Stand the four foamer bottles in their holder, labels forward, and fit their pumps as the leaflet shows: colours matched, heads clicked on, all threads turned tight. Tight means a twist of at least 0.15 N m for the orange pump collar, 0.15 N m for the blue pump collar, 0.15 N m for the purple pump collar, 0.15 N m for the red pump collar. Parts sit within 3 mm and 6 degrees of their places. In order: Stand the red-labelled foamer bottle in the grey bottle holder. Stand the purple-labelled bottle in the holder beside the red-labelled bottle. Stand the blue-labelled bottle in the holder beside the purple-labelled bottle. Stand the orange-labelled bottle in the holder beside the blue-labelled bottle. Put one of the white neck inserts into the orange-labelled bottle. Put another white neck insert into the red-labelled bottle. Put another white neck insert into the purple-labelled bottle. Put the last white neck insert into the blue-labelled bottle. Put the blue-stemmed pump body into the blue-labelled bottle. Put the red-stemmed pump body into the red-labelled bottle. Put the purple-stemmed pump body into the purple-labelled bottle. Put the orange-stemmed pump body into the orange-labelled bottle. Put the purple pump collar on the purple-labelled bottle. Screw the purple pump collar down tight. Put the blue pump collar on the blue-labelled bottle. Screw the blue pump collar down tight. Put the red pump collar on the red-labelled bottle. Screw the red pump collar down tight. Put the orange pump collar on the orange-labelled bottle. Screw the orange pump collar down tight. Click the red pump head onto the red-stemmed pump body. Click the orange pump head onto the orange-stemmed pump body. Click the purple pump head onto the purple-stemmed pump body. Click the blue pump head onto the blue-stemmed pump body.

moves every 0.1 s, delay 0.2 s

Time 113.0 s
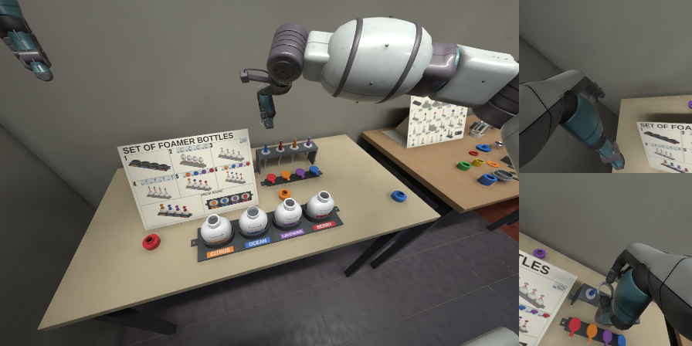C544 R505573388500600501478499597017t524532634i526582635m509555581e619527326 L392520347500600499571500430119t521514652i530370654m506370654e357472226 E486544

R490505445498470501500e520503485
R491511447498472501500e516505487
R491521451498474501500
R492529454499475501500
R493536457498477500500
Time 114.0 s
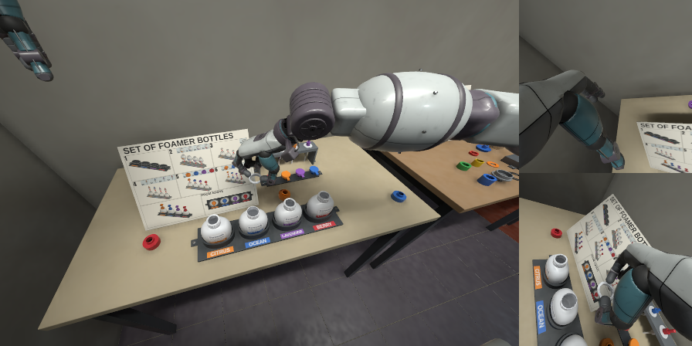C544 R496594339500600502410499544017t524532634i526582635m509555581e634538315 L392520347500600499571500430119t521514652i530370654m506370654e357471226 E486544

R497529483499491500500
R499520491499495500500
R499511497
hold
hold
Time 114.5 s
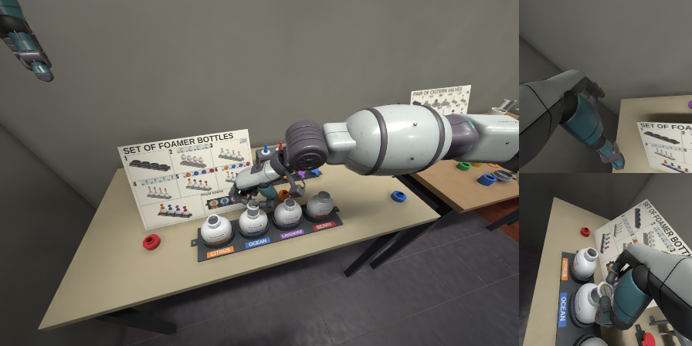C544 R494609329500600501404499526017t524532634i526582635m509555581e633545316 L392520347500600499571500430119t521514652i530370654m506370654e357472226 E486544

hold
hold
R500504501500500501500
R499508501
R499514501501500501500
R499516501
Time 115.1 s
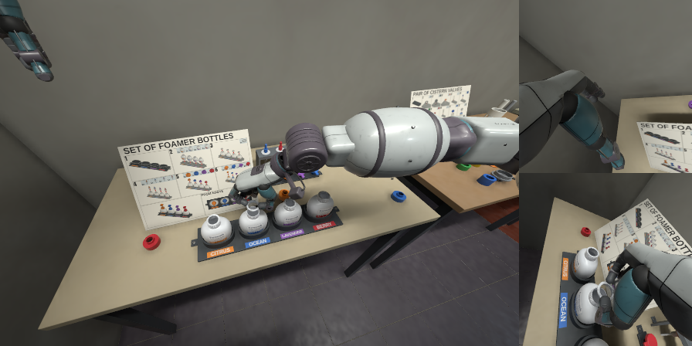C544 R494611329499600501404499526017t524532634i526582635m509555581e634546316 L392520347500600499571500430119t521514652i530370654m506370654e357472226 E486544

R500514500501500501500
R500509500
R500506500
R500504500
R500502500
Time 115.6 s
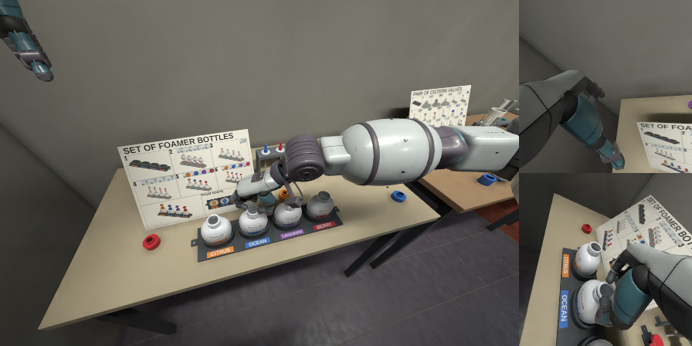C544 R494617330498600502404497526017t524532634i526582635m509555581e634550315 L392520347500600499571500430119t521514652i530370654m506370654e357472226 E486544

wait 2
R500499500t500502499i500498499
Rt500499500i500499500
R500499500i500501500
hold
Rt500499500i500502500
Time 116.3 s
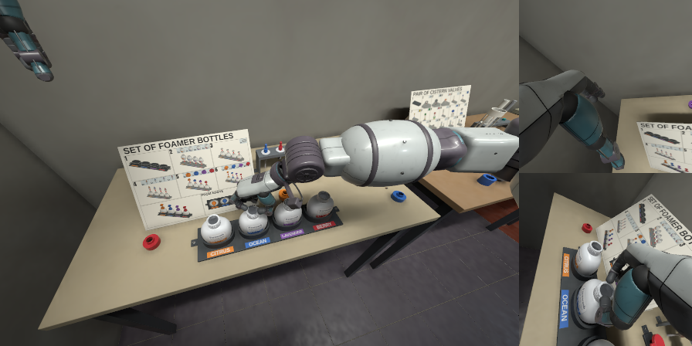C544 R494617330498600502404497526017t524532633i526583635m509555581e634550315 L392520347500600499571500430119t521514652i530370654m506370654e357472226 E486544

Rt500498500i500502500
Rt500495500i499506500m500500501
R500499500t500493500i499508500m500499506
R500494500t500495500i499506500m500499508e499494501
R500487500t500498500m500500509e500490501
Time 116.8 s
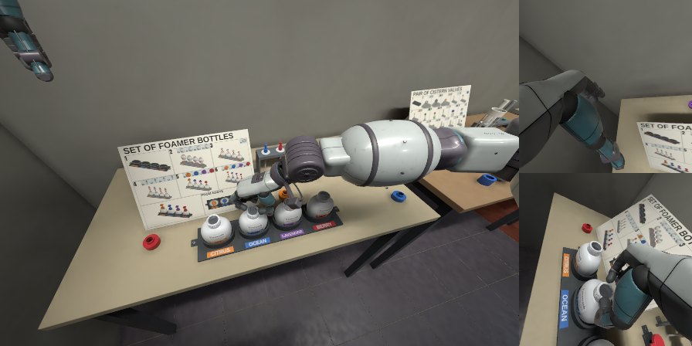C544 R494617330498600502404497526022t524529634i526586635m509555581e634550315 L392520347500600499571500430119t521514652i530370654m506370654e357472226 E486544

R500476500
R500469500m500500504
R500471500m500500502
R500480500
R500491500
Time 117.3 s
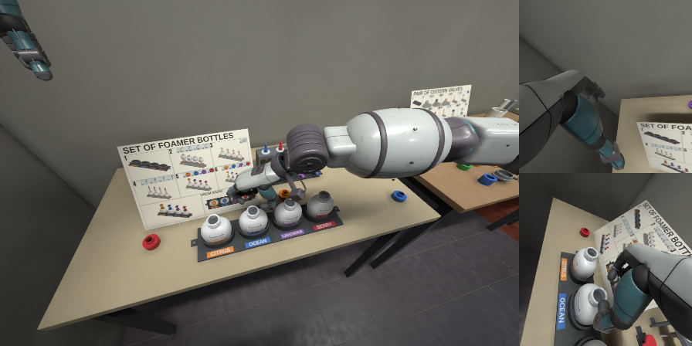C544 R494608330497600502404497526029t524524633i525592635m508554591e634545315 L392520347500600499571500430119t521514652i530370654m506370654e357471226 E486544

R500497500
hold
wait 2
Rt500500501i500502502m500500501
Rt500494509i500509511m499501514
Rt500481518i502523518m498512538
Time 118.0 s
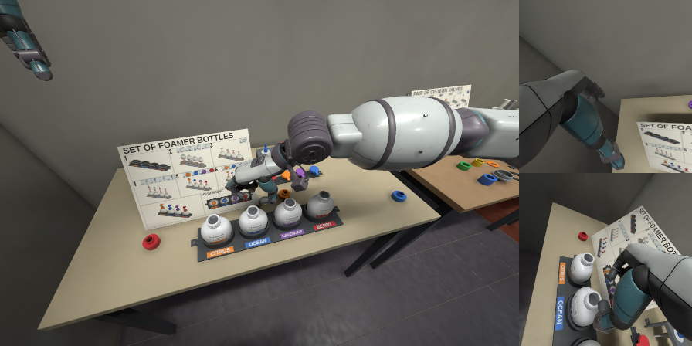C544 R494603329497600502404497526029t524524633i525592635m508554593e634543315 L392520347500600499571500430119t521514652i530370654m506370654e357471226 E486544

Rt501470517i504531515m499547556
Rt499470509i508525507m501572546
Rt498482502i507513501m502554524
Rt497493499i505504499m502531502
Rt498497499m501513499
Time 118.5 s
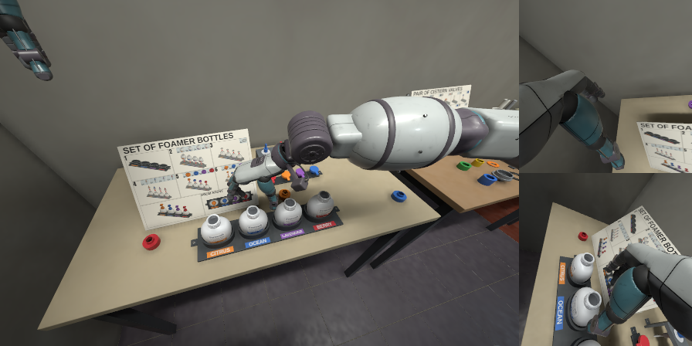C544 R494603329498600502404497526107t524492653i530627654m507609655e634543315 L392520347500600499571500430119t521514652i530370654m506370654e357471226 E486544

hold
hold
hold
R500500501t500502501i501503499
R502497504500501500500t500509501i500500499m500496499
R505492509500503500500t500512501i500497499m500493500
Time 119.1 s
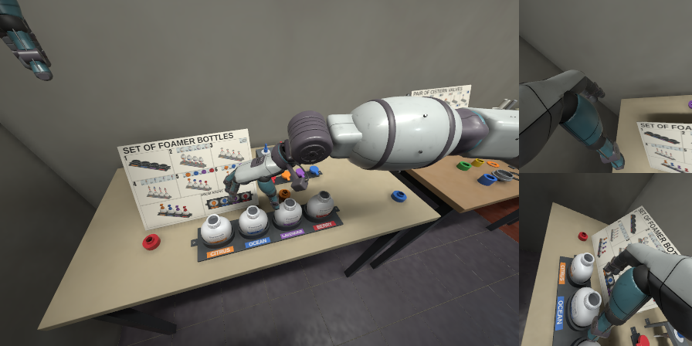C544 R494603329497600502404497526119t522487652i533624655m509630655e634543315 L392520347500600499571500430119t521514652i530370654m506370654e357471226 E486544

R511485519500507500500t500512501i500494499m500490500
R516478528500510500500t500509500i500494498m500490500e511488490
R520472536500512500500t500505500i500494499m500489500e511485489
R522468540499514500500i500492500m500489500
R523467542499514499500t500501498i501491500m500489500
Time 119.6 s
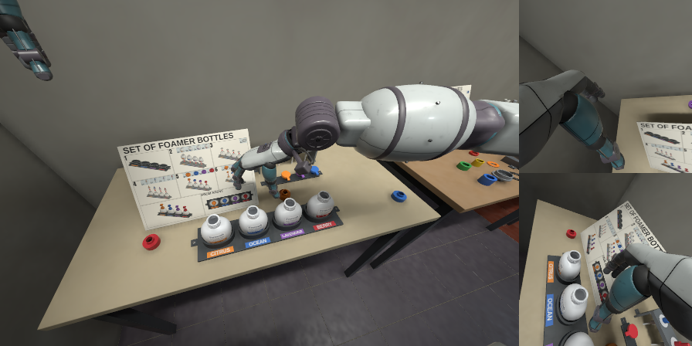C544 R499596338497600502407497536095t522502656i533616655m509618654e637541312 L392520347500600499571500430119t521514652i530370654m506370654e357471226 E486544

R524467542500515499500t500504500i501489500m500489500
R522469542500515499500t500508500i500489500m500489500
R520472543500515500500t500510500i500489500m500489500e501490498
R514482545500515500500t500511500i500489500m500489500e495490504
R507495547500515499500t500511500i500495500m500495500
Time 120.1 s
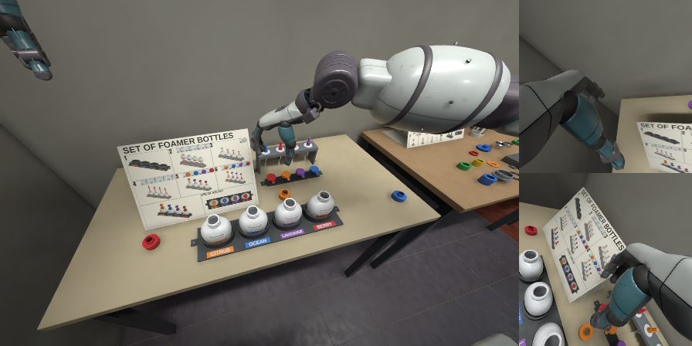C544 R510579359498600501419498559073t522508653i534601655m509601654e641535308 L392519347500600499571500430119t521514652i530370654m506370654e357471226 E486544

R498510549500515499500t500511500i500495500m500496500
R492520552501516499500t500499500i500499500m500499500
R489525552501516499500t500501500i500495500m500496500e474505524
R489526552501516499500t500501500i500499500m500499500e472504524
R489527550501515499500t500505500e470506524
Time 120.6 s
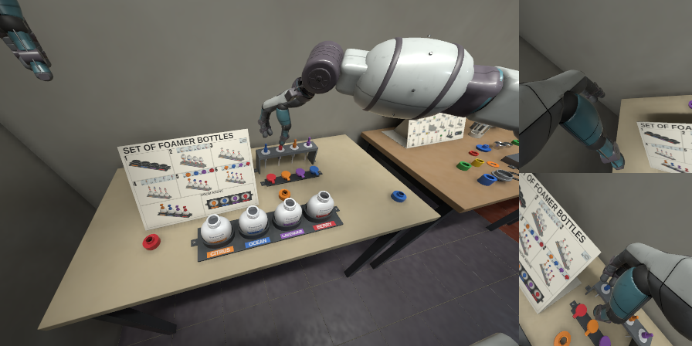C544 R512581384499600500438499578053t522519653i534592655m509592654e635534314 L392520347499600499571500430119t521514652i530370654m506370654e357471226 E486544

R489529546501514499500t500501500e471509522
R491529537502512500500t500504500i500499500m500498500e475510518
R493528527502509500500t500502500i500501500m501500500
R496522514t500503500i500499500m500499500
R498514505i500501500m500501500
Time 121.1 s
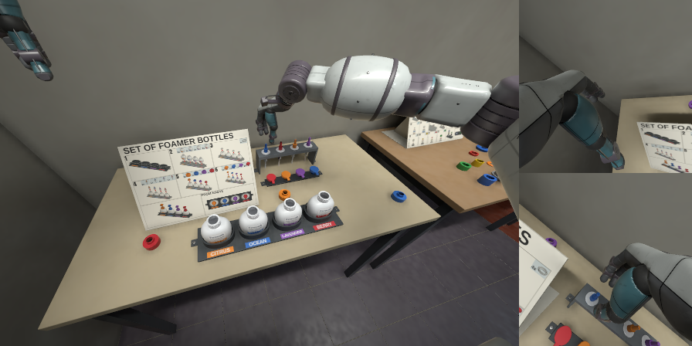C544 R508594406499600499458500591047t522523653i534590655m509590654e621537325 L392520347500600499571500430119t521514652i530370654m506370654e357471226 E486544

R500508500501500500500
hold
hold
R499501500
hold
hold
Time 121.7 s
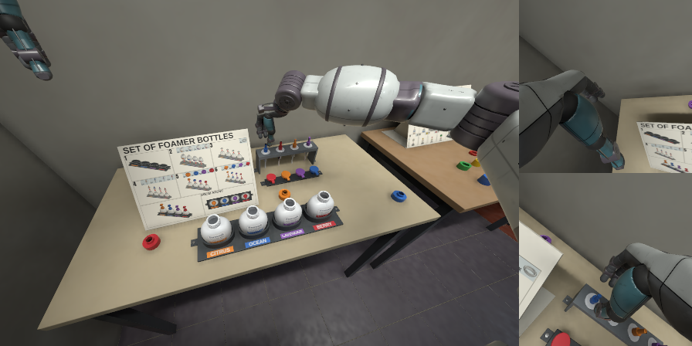C544 R507599409499600500460499592046t522525653i534591655m509591654e618540327 L392519347500600499571500430119t521514652i530370654m506370654e357471226 E486544

R500504500t499502500i500498500m500498500
R500508500t499505500i500495500m500495500
R500516500t500505500i500495500
R500521500t500505500i500495500m500495500
R500523500t500505500i500495500m500495500e498507501
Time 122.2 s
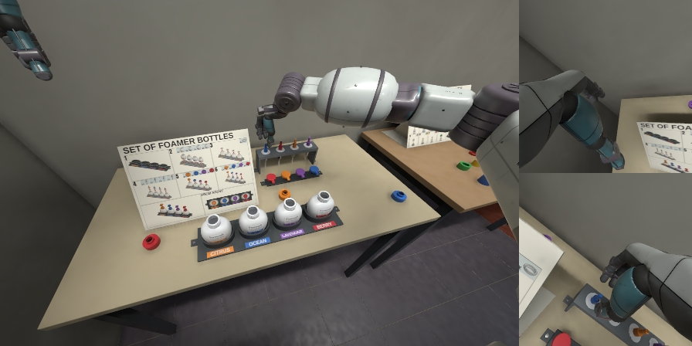C544 R507601409499600500460499592043t521527653i534589655m509589654e618541328 L392519347500600499571500430119t521514652i530370654m506370654e357471226 E486544

R500519500t500506500i500493500m500494500
R500513500t500508500m500495500
R500509499t500505500i500494500m500495500
Rt500505500i500494500m500495500
Rt500501500i500499500m500499500
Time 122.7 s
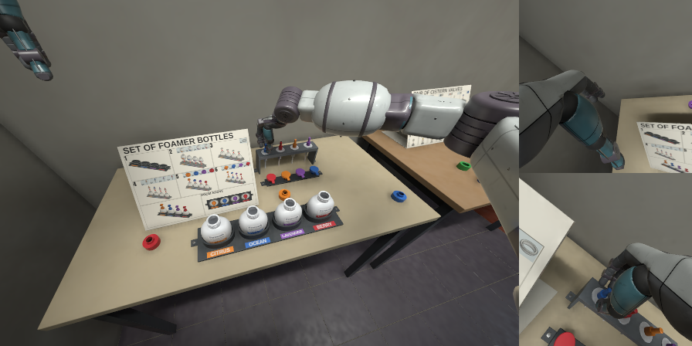C544 R507611409499600500460500592025t522535653i534580655m509581655e617544328 L392520347500600499571500430119t521514652i530370654m506370654e357471226 E486544

Rt500505499i499498499m500498499
R500500500t500501500i500498500m500498500
Rt500504500i500495500m500495500
Rt500504500
Rt500505500i500495500m500495500
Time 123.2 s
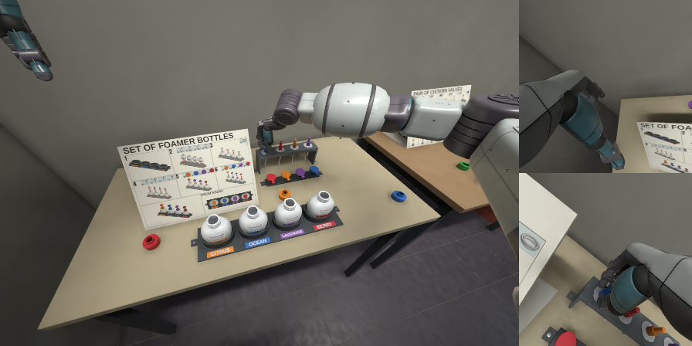C544 R507612409499600500460499592014t522541653i534575655m509576654e618545328 L392520347500600499571500430119t521514652i530370654m506370654e357471226 E486544

Rt500501500i500499500m500499500
Rt500504499i499498499m500498499
Rt500508497i499497498m500497498
Rt501510497i499496499m500496498
Ri499496499
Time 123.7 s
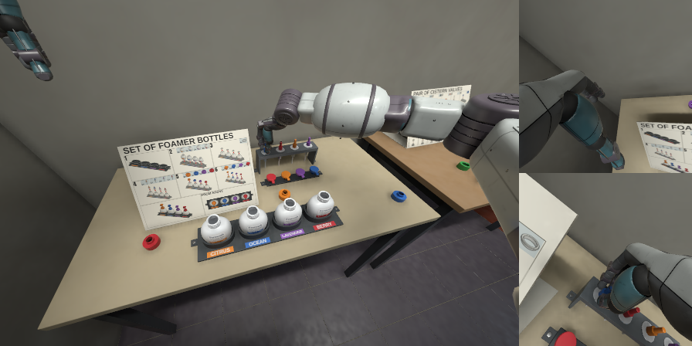C544 R507612409499600500460499592010t522542654i534572655m509573655e618545328 L392520347500600499571500430119t521514652i530370654m506370654e357471226 E486544

Ri499495498m500495498
Ri499495498
Rt500509497
hold
R500499500
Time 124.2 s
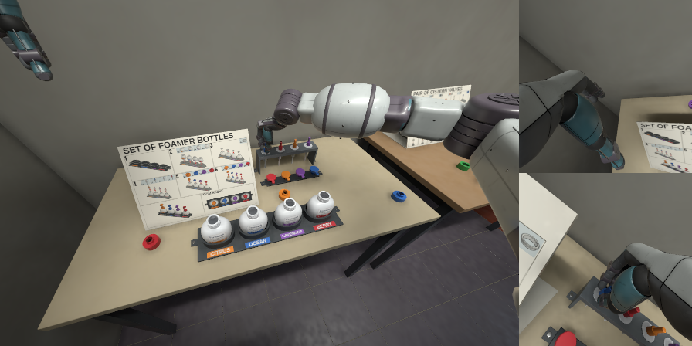C544 R507612409499600500460499592008t522543653i533571654m509573654e618545328 L392520347500600499571500430119t521514652i530370654m506370654e357471226 E486544

R500495500
R500489500
R500478500
R500469500e502485499
R500459500e500481500
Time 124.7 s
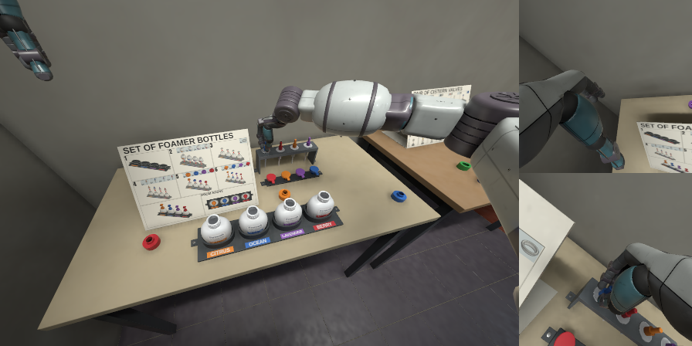C544 R507609409499600500460499592008t522543653i533571654m509573654e618544327 L392520347500600499571500430119t521514652i530370654m506370654e357471226 E486544

R500455499e501480499
R500455496500499500500e502482498
R502459491500497500500e505484496
R505469480500493500500e514488490
R508479468499489499500
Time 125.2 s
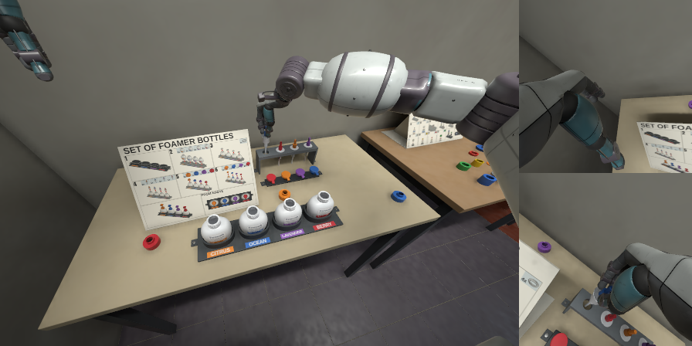C544 R507589408499600501459499591008t522543653i533571654m509573654e619536327 L392520347500600499571500430119t521514652i530370654m506370654e357472226 E486544

R510489456499484500500
R512496447499481500500
R513500442499479500500e535504472
R511500442499479500500e531501473
R506500443499479500500e526500476
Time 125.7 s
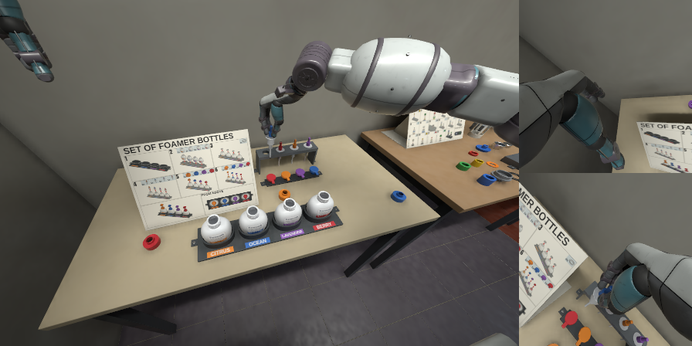C544 R511581388500600501439499579008t522543653i533571654m509573654e630534319 L392520347500600499571500430119t521514652i530370654m506370654e357472226 E486544

R500499443499479500500
R490498445498479500500
R482497446498479500500
R475496447498479500500
R473496448499479500500e491496509
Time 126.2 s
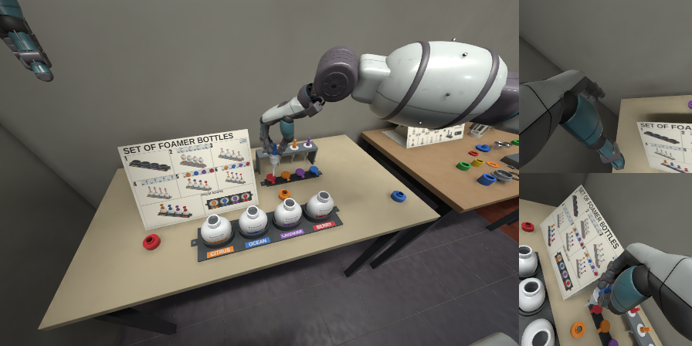C544 R511580359500600502415499552008t522543653i533571654m509573654e641534308 L392520347500600499571500430119t521514652i530370654m506370654e356472226 E486544

R472496450499480500500
R474498452499481500500
R478503460498485501500
R484507471498489501500
R490510484499493500500
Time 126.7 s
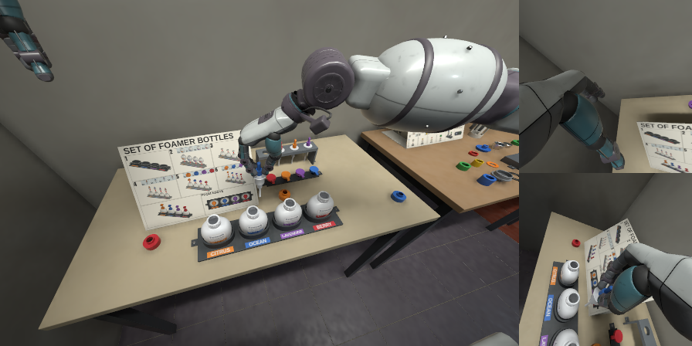C544 R498578334500600502402499520008t522543653i533571654m509573654e637533313 L392520347500600499571500430119t521514652i530370654m506370654e357472226 E486544

R496509493
R499506498499499500500
hold
hold
hold
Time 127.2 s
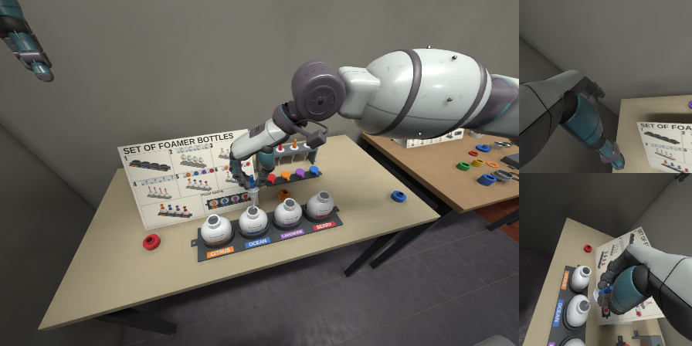C544 R495582328499600501401499512008t522543653i533571654m509573654e634535316 L392520347500600499571500430119t521514652i530370654m506370654e357472226 E486544

R500505500
R499511501e501501500
R499520500e502505500
R499526500500500501500e502509499
R499532500
R499531501
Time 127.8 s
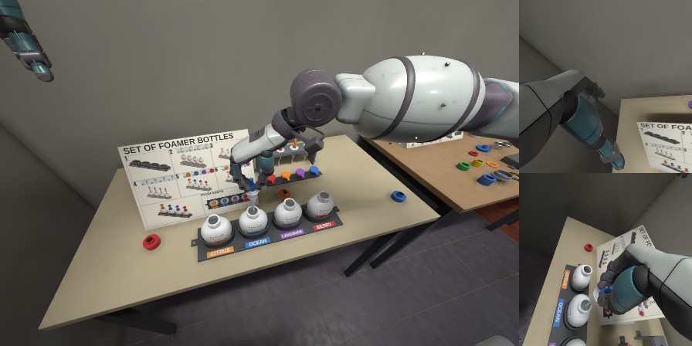C544 R494586328499600501401499512008t522543653i533571654m509573654e633536316 L392520347500600499571500430119t521514652i530370654m506370654e357472226 E486544

R500530500
R500526500501500500500
R500521500
R500519499
R500516499e500504500
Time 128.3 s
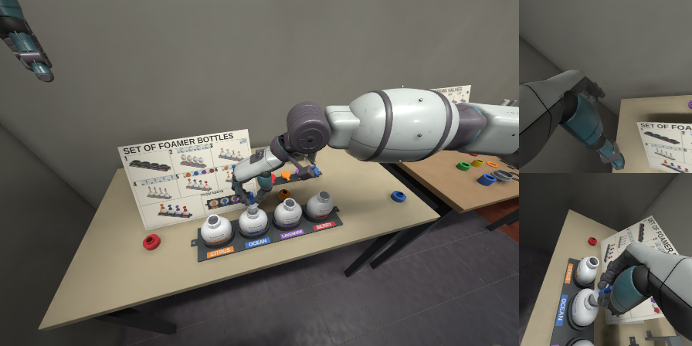C544 R494601329499600500401499512008t522543653i533571654m509573654e633543316 L392520347500600499571500430119t521514652i530370654m506370654e357472226 E486544

R500515500
R500510501
R500507500
R500503500
hold
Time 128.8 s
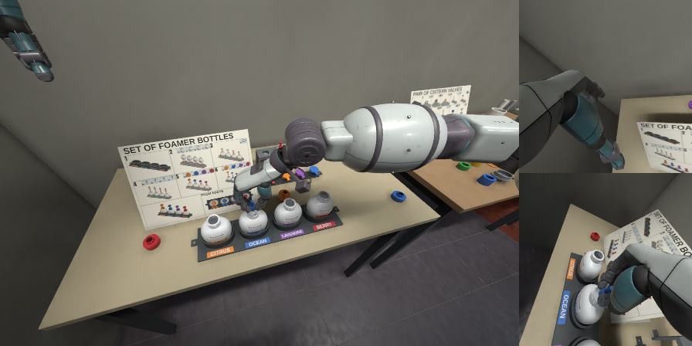C544 R494609329499600501401499512008t522543653i533571654m509573654e633546316 L392520347500600499571500430119t521514652i530370654m506370654e357472226 E486544

hold
Rt501507498i500497499m499496498
R500499500t500502500i500499500m500499500
Rt500499500i500501500m500501500
hold
Rt500499500i500501500m500501500
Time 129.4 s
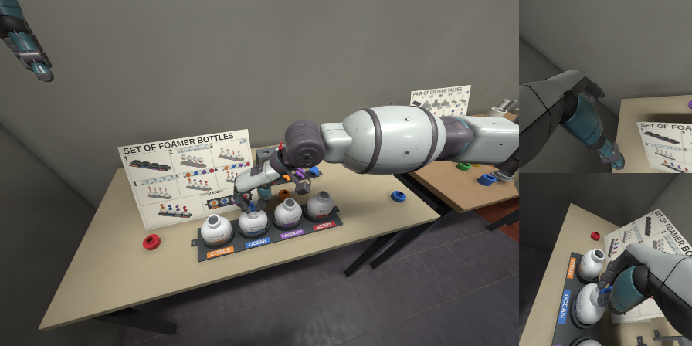C544 R494610329499600501401499512009t522543653i534572654m509573654e633547316 L392520347500600499571500430119t521514652i530370654m506370654e357472226 E486544

R500499500t500501500i500499500m500499500
R500495500t500499500i500501500m500501500
R500489500t500495500i499506500m500506500
R501480501t500490499i500511499m500511499
R503474505500502500500t500489500i500513500m500512500
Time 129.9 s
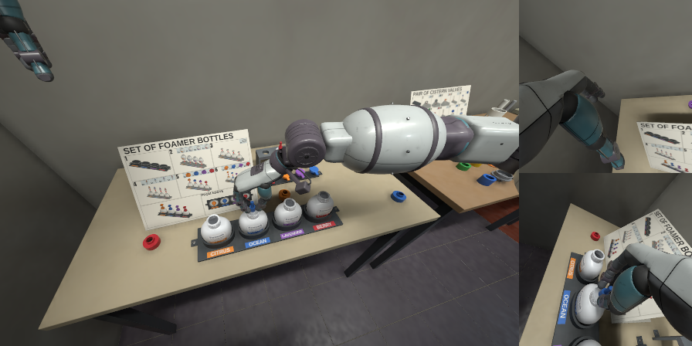C544 R494609329499600501401499512012t522541653i534573655m509574655e633546316 L392520347500600499571500430119t521514652i530370654m506370654e357472226 E486544

R509473512500505500500t500489500i500512500m500511500
R517477521500509500500t500492500i500509500m500508500e513488488
R525485533500513500500i500505500e519491483
R531494541499516500500t500497500m500502500e519495481
R534499545499518500500
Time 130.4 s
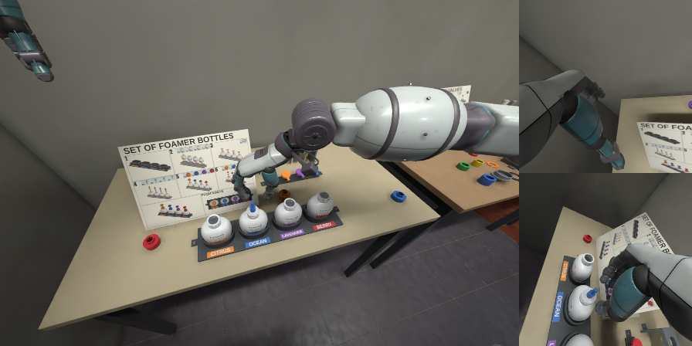C544 R498597333499600501402498518042t521528653i533589654m509589654e637542313 L392520347500600499571500430119t521514652i530370654m506370654e357472226 E486544

R535500547500519500500
R535501547501519499500
R532500547501518499500
R526499550501518499500e503497497
R518499553500519500500e495496506
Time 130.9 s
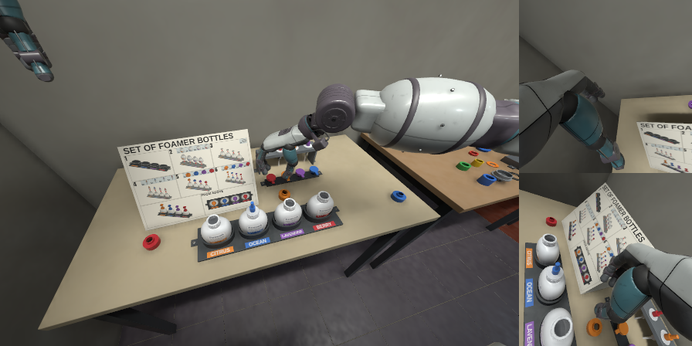C544 R514596355499600500412499547046t521525653i534591654m509591654e645541304 L392520347500600499571500430119t521514652i530370654m506370654e357472226 E486544

R510499556501519500500e489497513
R504499557501519499500e482499520
R501498559501519499500e477498524
R499498559501519499500e474499526
R499499557501518499500e475499524
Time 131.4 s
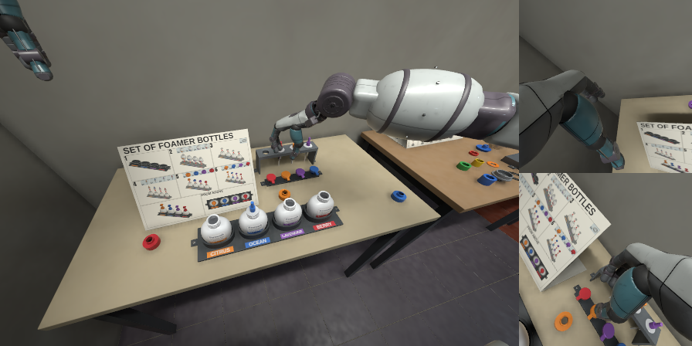C544 R523595382499600500432499573046t521525653i534591654m509591654e642540307 L392520347499600499571500430119t521514652i530370654m506370654e357471226 E486544

R499502552502516499500e474500523
R499507542502513500500e480501517
R498511530502510500500
R499514517501506499500
R498511507
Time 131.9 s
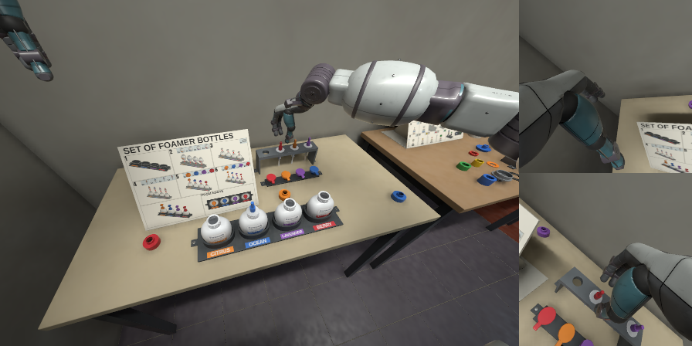C544 R524596409499600500456500590046t521525653i534591654m509591654e630540319 L392520347499600499571500430119t521514652i530370654m506370654e357471226 E486544

hold
R499503499501500500500
hold
R500500500
hold
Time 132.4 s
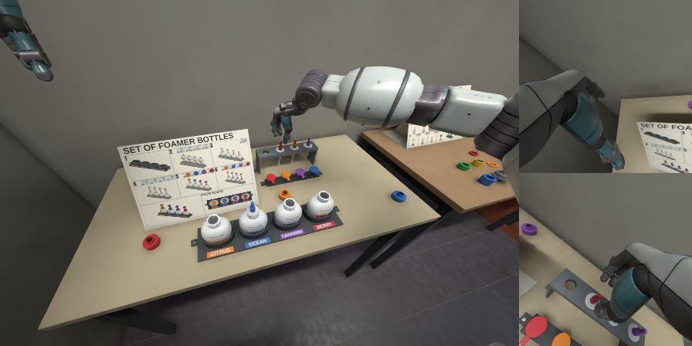C544 R524600413500600500461500592046t521525653i534591654m509591654e627541321 L392520347500600499571500430119t521514652i530370654m506370654e357471226 E486544

hold
R500504500t500502500i500499500m500499500
R500509500t500505500i500496500m500495500
R500517500t500505500i500492500m500492500
R500521500t500504500i500494500m500495500
R500523500t500504500i500496500m500495500
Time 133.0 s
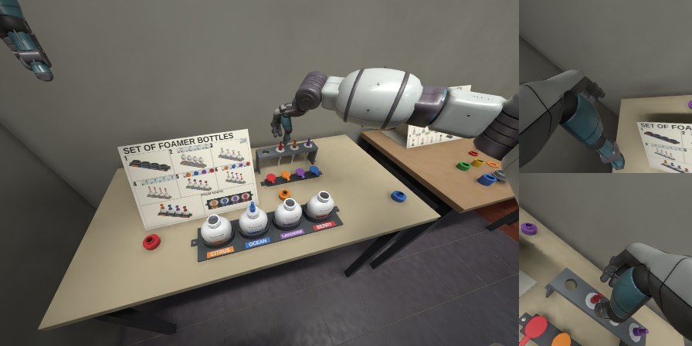C544 R524601413500600500461499592043t521526653i534590654m509590654e627542321 L392520347500600499571500430119t521514652i530370654m506370654e357472226 E486544

R500519500t500505500i500495500m500495500
R500513500t500507500i500492500
R500508499t500509500i500496500m500495500
Rt500504500i500496500m500495500e500498500
R500501500t500503500i500497500m500495500
